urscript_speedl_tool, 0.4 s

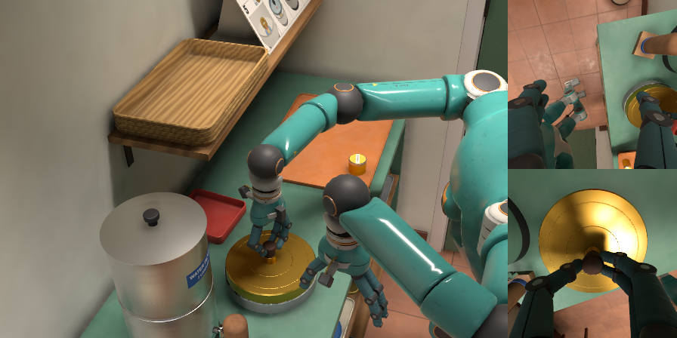R -19 978 996, -1 100 0, 69 0 73, 22, tips 0 -21 145, 12 19 146, -12 18 146. L 108 860 737, 0 100 0, -84 0 55, 126, tips 0 75 145, 12 -74 147, -12 -74 147. Camera 1087, -3 61 79, 100 6 0

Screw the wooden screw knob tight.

speedl(in_tool([0.003, 0.000, 0.003, 0.00, -0.02, 2.19]), a=5) # right
rq_move(241) # right
set_thumb([0.000, 0.000, 0.000]) # right
set_index([0.000, 0.000, 0.000]) # right
set_middle([0.000, 0.000, 0.000]) # right
speedl(in_tool([0.000, 0.000, 0.000, 0.00, 0.00, 0.00]), a=5) # left
rq_move(0) # left
set_thumb([0.000, 0.000, 0.000]) # left
set_index([0.000, 0.000, 0.000]) # left
set_middle([0.000, 0.000, 0.000]) # left
